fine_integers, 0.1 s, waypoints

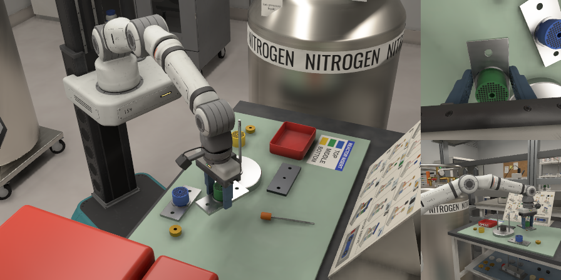R 781 -157 80, -1 0 -100, -100 4 1, 54. Base. Camera 1519 -741 900, -65 50 -57, 64 77 -5
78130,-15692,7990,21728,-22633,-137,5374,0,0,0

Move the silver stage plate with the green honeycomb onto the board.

78545,-15831,6084,22101,-22305,-94,3979,-66,0,-14
